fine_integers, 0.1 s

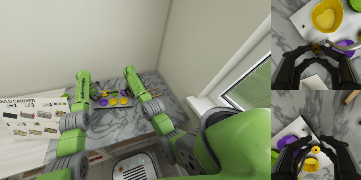R 604 -134 42, -1 -1 -100, -71 -70 1, 18, tips 18 -17 147, 18 17 147, -18 19 147, -18 -21 147. L 645 172 42, 0 0 -100, -72 -70 0, 20, tips 19 18 146, 18 -18 146, -18 -6 143, -18 7 143. Base. Head -17 49. Camera 110 -23 682, 63 -19 -76, -29 -96 0
60396,-13364,4199,28904,-12132,-42,1791,1838,-1655,14657,1842,1737,14670,-1842,1883,14716,-1842,-2102,14672,64473,17208,4171,-28901,12207,-15,2015,1852,1771,14616,1842,-1844,14638,-1842,-567,14311,-1842,671,14309,0,0,0,-2954,8535

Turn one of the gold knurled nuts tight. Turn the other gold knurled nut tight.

60488,-13319,4206,29173,-11525,-21,461,1838,-868,14258,1842,441,14070,-1842,387,14059,-1842,-492,14071,64380,17120,4255,-29159,11571,22,391,1855,-1176,12914,1842,2433,11850,-1842,2639,11936,-1842,-2589,11938,1,5,4,-2952,8535
